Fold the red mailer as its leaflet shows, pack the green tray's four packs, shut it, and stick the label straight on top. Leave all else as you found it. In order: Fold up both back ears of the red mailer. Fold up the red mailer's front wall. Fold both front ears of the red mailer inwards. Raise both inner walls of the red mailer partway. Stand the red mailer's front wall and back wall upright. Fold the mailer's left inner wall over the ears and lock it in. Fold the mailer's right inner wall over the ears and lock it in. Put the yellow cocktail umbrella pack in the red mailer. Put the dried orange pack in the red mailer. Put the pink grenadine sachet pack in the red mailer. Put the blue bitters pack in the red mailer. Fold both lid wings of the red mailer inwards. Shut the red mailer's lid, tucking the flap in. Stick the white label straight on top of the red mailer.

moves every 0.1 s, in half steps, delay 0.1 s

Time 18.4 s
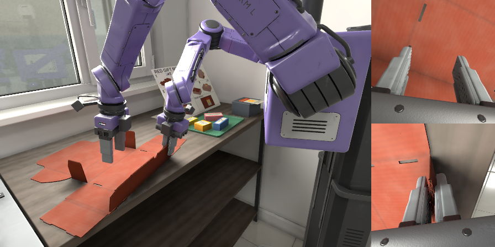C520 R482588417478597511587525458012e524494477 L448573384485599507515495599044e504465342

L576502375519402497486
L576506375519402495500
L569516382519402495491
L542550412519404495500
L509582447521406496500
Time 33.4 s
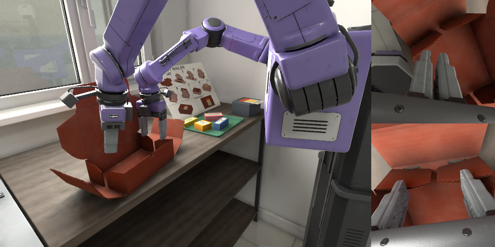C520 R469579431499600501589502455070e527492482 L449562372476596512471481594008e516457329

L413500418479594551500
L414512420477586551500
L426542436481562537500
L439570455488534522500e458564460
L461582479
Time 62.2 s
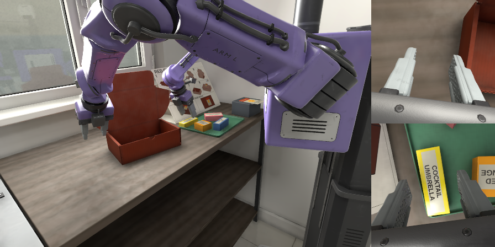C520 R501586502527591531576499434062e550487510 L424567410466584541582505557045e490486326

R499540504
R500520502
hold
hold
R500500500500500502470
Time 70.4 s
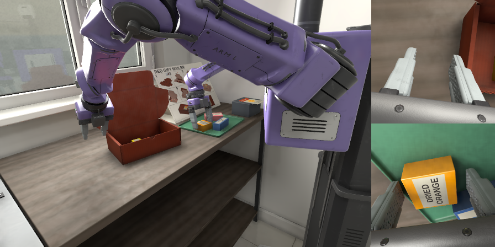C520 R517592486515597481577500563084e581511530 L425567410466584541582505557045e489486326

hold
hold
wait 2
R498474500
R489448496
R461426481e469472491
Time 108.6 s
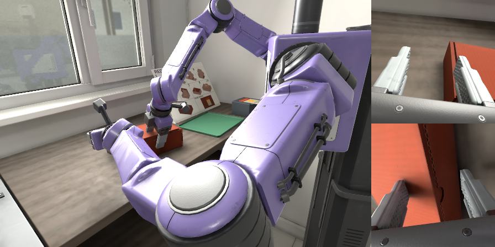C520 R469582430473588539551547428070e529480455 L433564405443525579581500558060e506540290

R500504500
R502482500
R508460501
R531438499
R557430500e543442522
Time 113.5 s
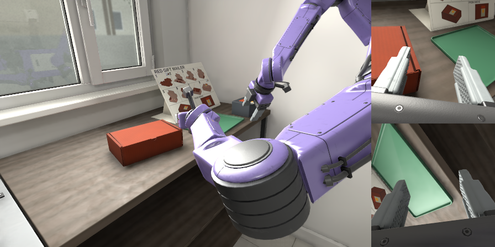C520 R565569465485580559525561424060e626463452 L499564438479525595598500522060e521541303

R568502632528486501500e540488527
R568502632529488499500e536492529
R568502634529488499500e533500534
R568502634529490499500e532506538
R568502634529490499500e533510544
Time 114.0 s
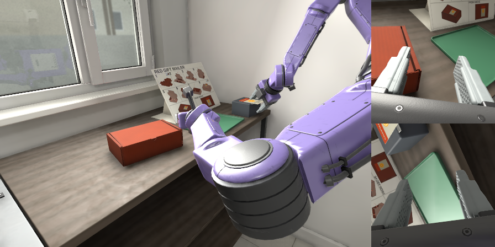C520 R580570494478566572532575441060e635461459 L499564438479525595598500522060e521541303

R568502632531490499500e532518548
R567502629529490499500e532522552
R558502610525492498500e529522546
R544500585520494499500
R526500549
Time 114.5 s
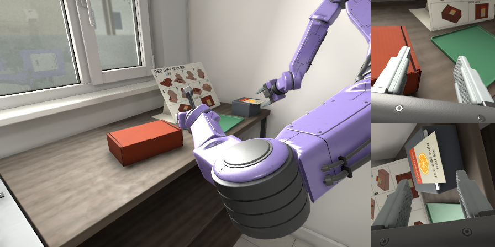C520 R593571518474553581536583457060e641465468 L499564438479525594598500522060e521541303

hold
R503498507502500498500
hold
hold
R497508504
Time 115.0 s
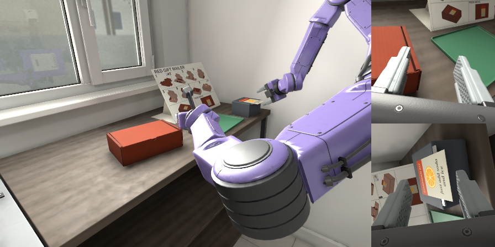C520 R595570523473549583537585462060e643466471 L499564438479525594598500522060e521541303

R494516509500498500485
R491526517
R490532521500498500481
R490532521
R493526515
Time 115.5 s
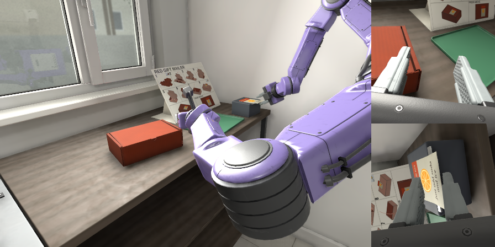C520 R594575526472549582537585462027e641470473 L499564438479525594598500522060e521541303

R499506506
R502490498
R503478496
R500478498
R500486500
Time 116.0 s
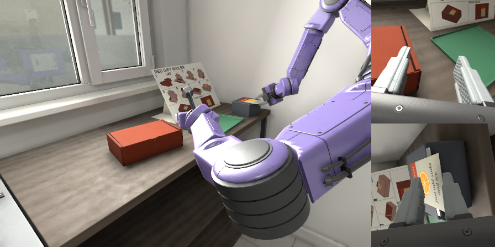C520 R594575527472549582537585462027e640471474 L499564438479525595598500522060e521541303

hold
hold
R500500500500500500473
hold
hold
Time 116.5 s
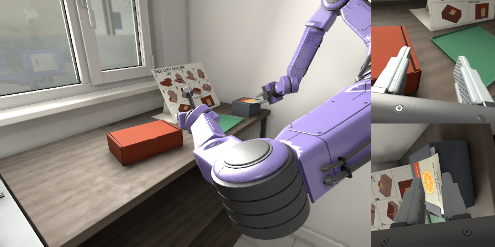C520 R593574527472549582537585462000e641470474 L499564438479525594598500522060e521541303

hold
hold
hold
R497480504
R492458509
R483426515
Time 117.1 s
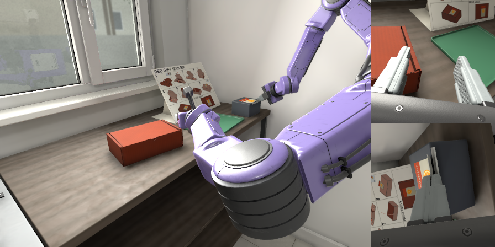C520 R593573527472549582538585462000e642468472 L499564438479525594598500522060e521541303

R479410515500502500500
R475412494490518498500
R473428467480538497500
R471448442472554495500e458468414
R470464428470560495500e474492465
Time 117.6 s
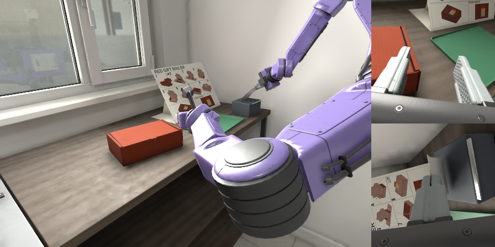C520 R589555526484555582532581452000e640457455 L499564438479525594598500522060e521541303

R473474422469566493500e480508501
R478474417468576488500e452518494
R475470408470582485500e427526475
R473470408474574483500
R475476421482558487500
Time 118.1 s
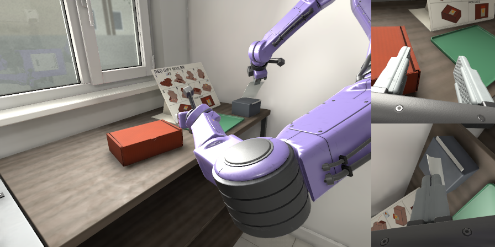C520 R583548509529571564502566425000e630460451 L499564438479525594598500522060e521541303

R486488453489536492500
R497496481
hold
hold
hold
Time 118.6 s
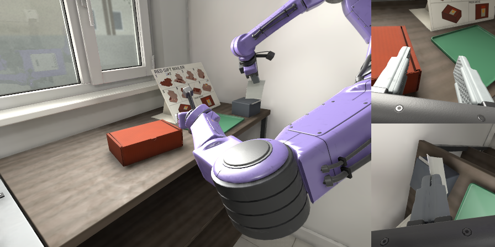C520 R580546501544573552489562422000e624463449 L499564438479525594598500522060e521541303

hold
hold
B501500503
B505500511
B511500523
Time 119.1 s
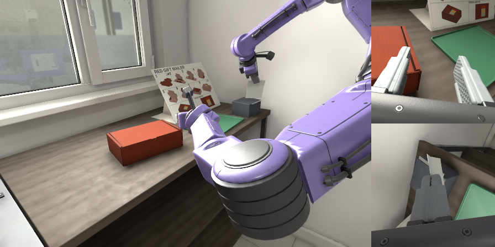C520 R580546501544573552490562422000e624463449 L499564438479525594598500522060e521541303

R496500499 L496502499 B517501537
L494504499 B523501549
R494502499 B528501559
R496500497 L498500498 B532502566
L500500498 B535502575
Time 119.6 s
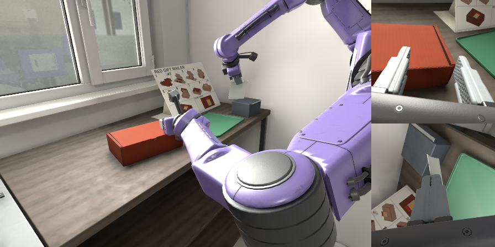C520 R556545497537573557500562421000e606463452 L483564424467525591594500534060e523541294

B537503580
R498500498 L499500496 B539503582
R498500498 B539503584
B539503582
B538503580
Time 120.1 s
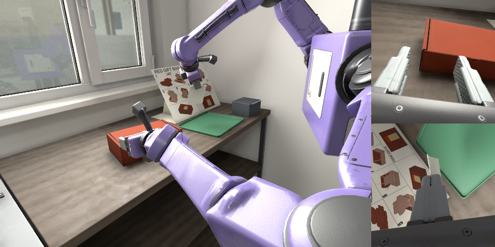C520 R502546477518573566524562425000e561463448 L456564385441525576579500561060e535540271

B536503575
B532503568
B528502559
R504498503 L502498502 B523502548
B518501536
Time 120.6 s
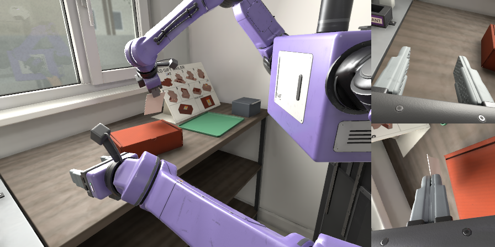C520 R468546452503573568540562432000e535463439 L443564352425525561563500578060e545540261

B512501526
L501498504 B506501513
R503500505
hold
L502498502
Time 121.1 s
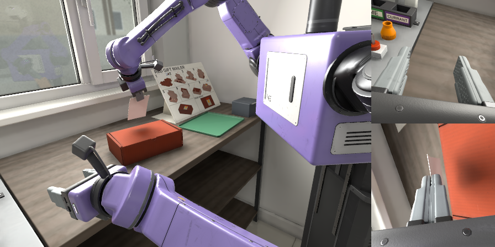C520 R458546443497573568545562436000e525463435 L441564341420525555557500582060e549541258

R500500500
hold
hold
hold
hold
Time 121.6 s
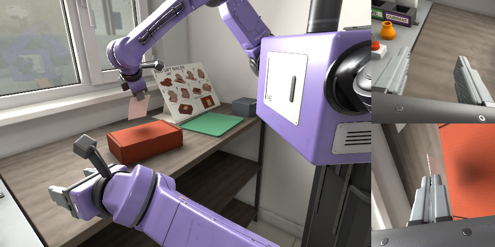C520 R458546443497573568545562436000e525463435 L441564341420525555557500582060e549541258

hold
hold
R497528504
R497554506
R497564506
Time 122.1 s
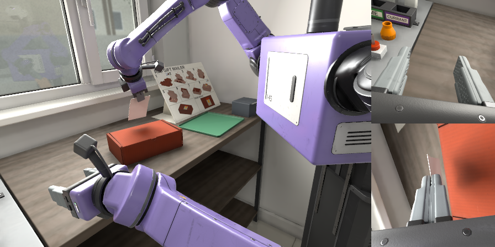C520 R458550443497573568545562436000e524464434 L441564341420525555557500582060e549541258

R498550502498500498500
R506536491491500492500
R514532480482500487500
R519538473472500483500
R521546473469500480500e478516547
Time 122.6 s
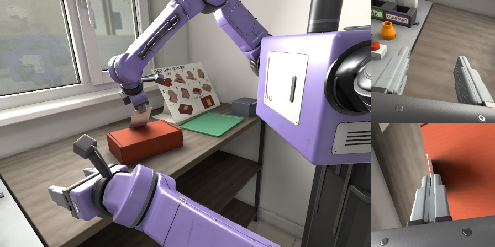C520 R459559441502579562549553431000e520468436 L441564341420525555557500582060e549541258

R518554477469500478500
R513556482471500479500
R508552487477500482500
R505544493482500487500
R503528496489500492500
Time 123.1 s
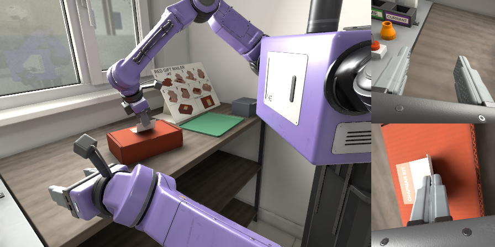C520 R462571437515588545555530422000e514473445 L441564341420525555557500582060e549541258

hold
hold
hold
R500504500498500500540
R500504500498500500540
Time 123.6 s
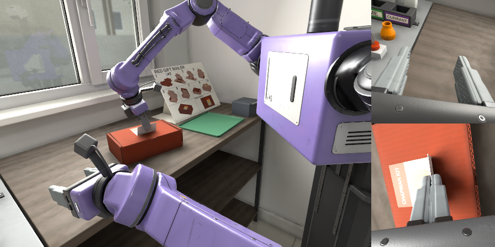C520 R462572437516589543556528422021e513474445 L441564341420525555557500582060e549541258

R500502502498500500540
R502498500500500500522
hold
hold
hold
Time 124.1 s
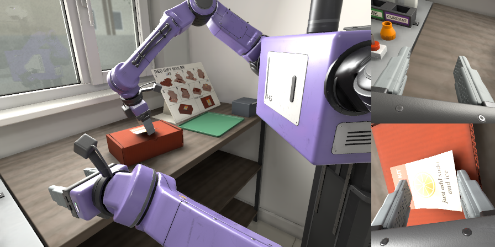C520 R462572437516589542556527422062e513474446 L441564341420525555557500582060e549541258

R503496494
R510492488500500500504
R519482473
R526476466
R521478471
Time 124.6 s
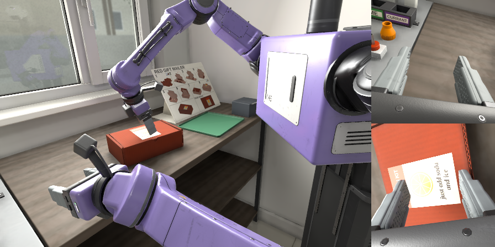C520 R465570433516589542556527422066e515472444 L441564341420525555557500582060e549541258

hold
hold
hold
R492506513485498505500
R482512523470494511500e508496583
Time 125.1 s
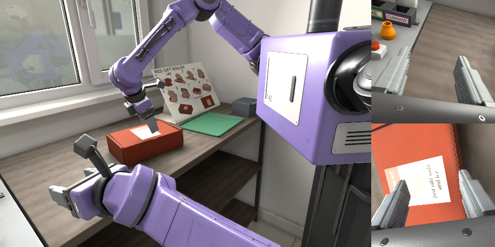C520 R466568431516589542556527422066e516471443 L441564341420525555557500582060e549541258

R470522542448490519500
R463532550435486523500
R467542547443488523500
R476544530463492516500
R488538512
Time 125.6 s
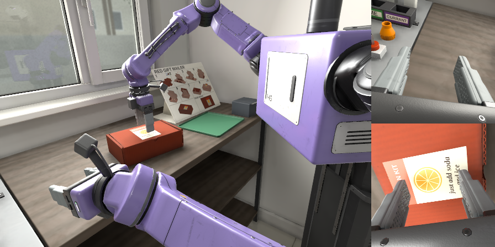C520 R460576441499600504560504420066e520474473 L441564342420525555557500582060e549541258

R494526501
R498514500
hold
R500510502
R500508502
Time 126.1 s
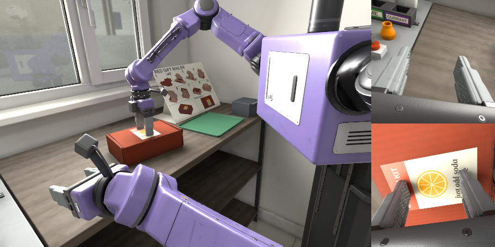C520 R459578441498600502560503420066e520476474 L441564341420525555557500582060e549541258

R500498502
R500486502
R500484502
R502486500500500500460
R502494498500500500460
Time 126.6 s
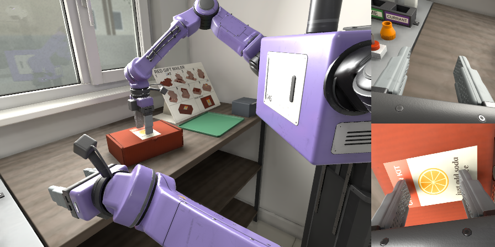C520 R459576441498600503560503420066e521475474 L441564341420525555557500582060e549541258

R500498498500500500460
R500500500500500500484
hold
hold
R500500500
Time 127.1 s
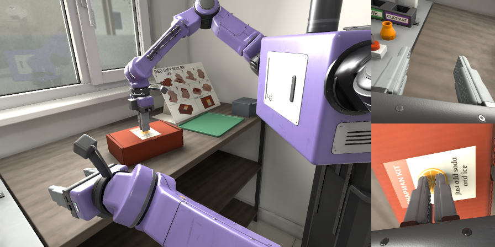C520 R459576441498600502560503420010e521475474 L441564341420525555557500582060e549541258

R500512500e495510505
R500524500
R500524500
hold
hold
hold
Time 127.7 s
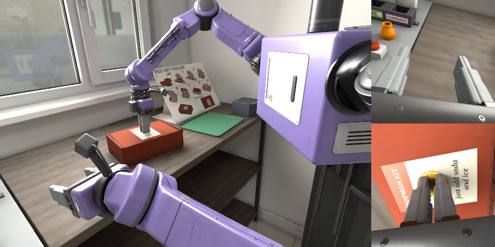C520 R459578441498600503560503420010e520476474 L441564341420525555557500582060e549541258

hold
R500494498
R503474496500500500508
R511444486
R519422475500500500521
R531414463
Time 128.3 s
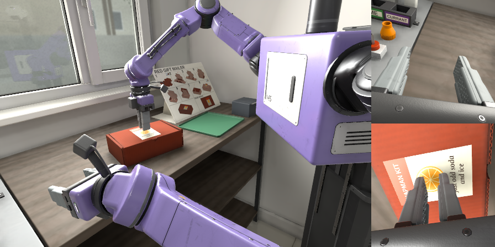C520 R460571439498600503560503420039e523472474 L441564341420525555557500582060e549541258

R534420457500500500521
R531436461e530470493
R524454470
R513474482
hold
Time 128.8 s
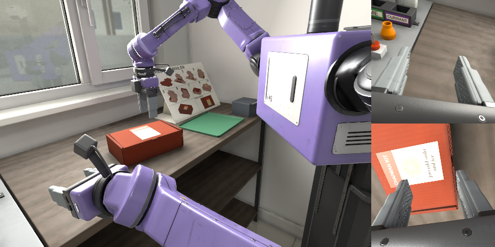C520 R466558431498600503560504420060e529466473 L441564341420525555557500582060e549541258

R502498498
hold
hold
R500500500
hold
